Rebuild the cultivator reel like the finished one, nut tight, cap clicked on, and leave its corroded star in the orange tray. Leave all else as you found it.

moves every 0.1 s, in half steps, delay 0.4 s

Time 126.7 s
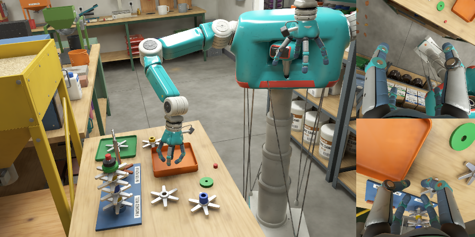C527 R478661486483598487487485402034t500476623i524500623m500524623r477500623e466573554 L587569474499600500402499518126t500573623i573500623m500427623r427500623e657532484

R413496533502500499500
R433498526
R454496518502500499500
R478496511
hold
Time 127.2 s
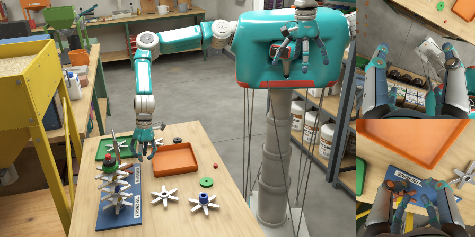C527 R451661496486598489487488402034t500476623i524500623m500524623r477500623e463569563 L587569474499600500402499518126t500573623i573500623m500427623r427500623e657532484

R500498500
hold
hold
hold
R501520502500498500500
R500542500500496500500
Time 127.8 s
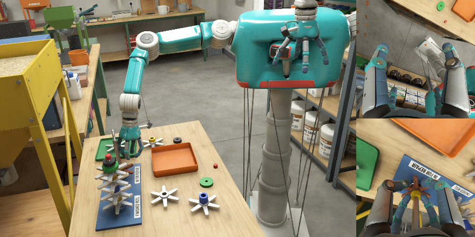C527 R440661500487599491486489402034t500476623i524500623m500524623r477500623e463569565 L587569474499600500402499518126t500573623i573500623m500427623r427500623e657532484

R497548500
R497540500
R498524501
hold
hold
hold
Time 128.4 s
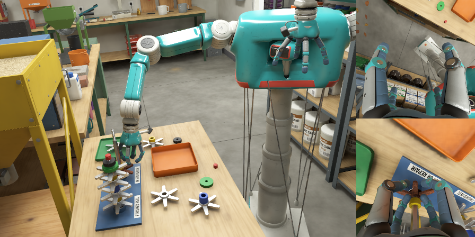C527 R440668500487599491488489401034t500476623i524500623m500524623r477500623e463574563 L587569474499600500402499518126t500573623i573500623m500427623r427500623e657532484

hold
R496496498500498500500
R491496494
R490498493
R491498494t500504500i496500500m500495500r504500500
R495500496t500505500i495500500
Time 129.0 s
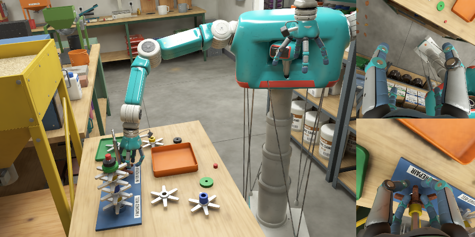C527 R440671500487599491488489401034t500476623i524500623m500524623r477500623e464577562 L587569474499600500402499518126t500573623i573500623m500427623r427500623e657532484

R497504500t500505500i495500500m500495500r504500500
R500506503t500505500i495500500m500495500r504500500
R500506503t500505500i495500500m500496501r504500501
Rt500502499i497500499m500497499r502500500
Rt500508495i487500493m500487493r512500494
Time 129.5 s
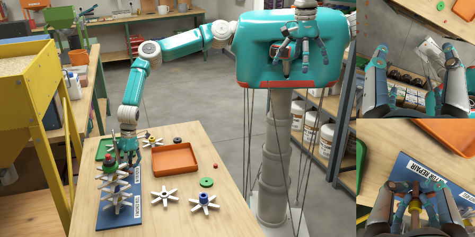C527 R437672498487599491489489401026t500480623i520500623m500519623r480500623e465578560 L587569474499600500402499518126t500573623i573500623m500427623r427500623e657532484

R500502503497500502500t500515491i477500486m500477485r522500486
R500500503493500507500t500518489i474500482m500472481r527500482
R501498504491500511500i475500483m500472481r527500481
R502496503490500514500t500511494i483500490m500479488r521500488
R501488502493500510500i484500491r520500488
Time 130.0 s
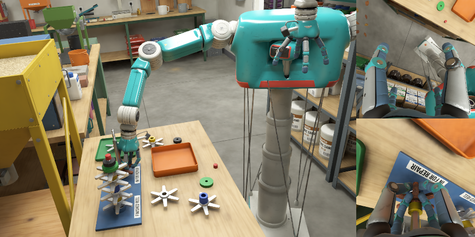C527 R437673498487599490489489401017t500485622i515500622m500516623r484500622e465579560 L587569474499600500402499518126t500573623i573500623m500427623r427500623e657532484

R501482502495500506500
Ri482500490m499478487r522500487
Ri484500491m499479488r520500488
R500496500m499479488
Rm499479488
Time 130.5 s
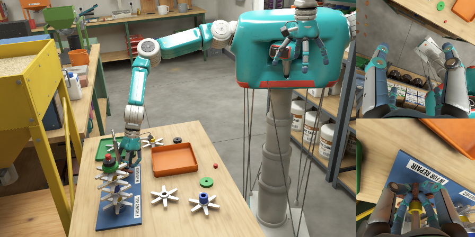C527 R438672498478596483491481402016t500486621i514500621m500516622r484500622e464576563 L587569474499600500402499518126t500573623i573500623m500427623r427500623e657532484

hold
Rm499479487
hold
Ri482501490m499478486r522501486
R500494500t500515491i478501486m499474482r526501482
R498478501t500517490i476501485m499471480r528501480e498480501
R500456503m499471480r528501480
R501436502t500516490i476501485m498472480r528501480
R501424502i476501485m498472480r528501480
R500420503i476501485m498471479r529501479
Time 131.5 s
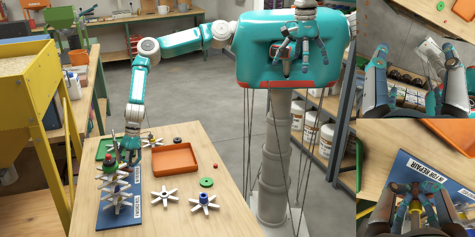C527 R438670498477596483491480402016t500486621i514500621m500516622r484500622e463575564 L587569474499600500402499518126t500573623i573500623m500427623r427500623e657532484

R501418502t500510494i484501491m498478486r522501486
R502418503t500512494i482501490m498477485r523501485
R501418502t499514492i479501487m498474482r526501482
R502418503500500497500t499516490i476501485m498471479r529501479
R502418503i477501485m498471479r529501479
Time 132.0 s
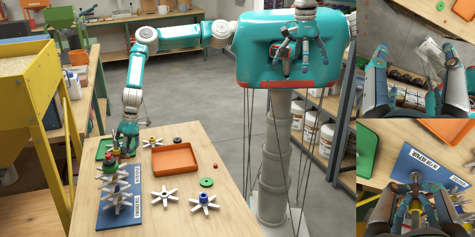C527 R437655498477596483491480402016t500486621i514500621m500516622r484500622e462565568 L587569474499600500402499518126t500573623i573500623m500427623r427500623e657532484

R501420502502500496500i477501485m498471479r529501479
R501422502504500495500i477501485m498471479r528501479
R498436501504500495500i477501485m497471479r528501479
R500456503504500495500i477501485m497471479r528501479
R500476503i477501485m497471479r528501479
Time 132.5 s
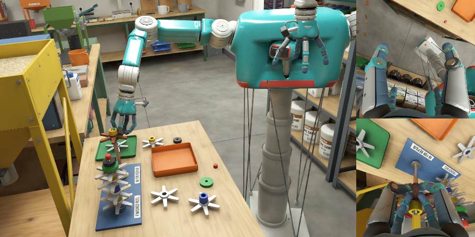C527 R438634498478596483491481402016t500486621i514500621m500516622r484500622e462555574 L587569474499600500402499518126t500573623i573500623m500427623r427500623e657532484

R501488502i477501485m497471479r528501479
Ri477502485m497471479r528501479
Rt499515491i477502486m497471479r528501479
Rt499515491i477502486m497471479r529501479
Rt499515491i477502486m497471479r529502479
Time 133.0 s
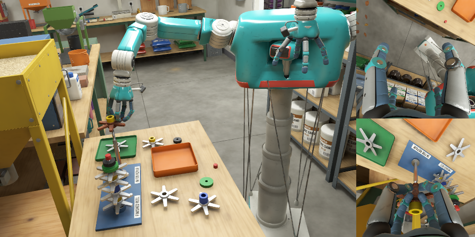C527 R437620498482597486490484402016t500486621i514500621m500516622r484500622e463551575 L587569474499600500402499518126t500573623i573500623m500427623r427500623e657532484

Rt499515491i477502486m497471479r529502479
Rt499515491i477502486m497471479r529502479
R504496502t499515491i478502486m497471479r529502479
R520492508500504500500t499515491i478502486m497471479r529502479
R540486515498510501500t499515491i478502486m497471479r529502479
R562480522498514501500t499515491i478502486m497471478r529502478
R580482526498518501500t499515491i478502486m497471478r529502478
R587500529500520503500t499515491i478502486m496471478r529502478
R584522529501520502500t499515491i478502486m496471478r529502478
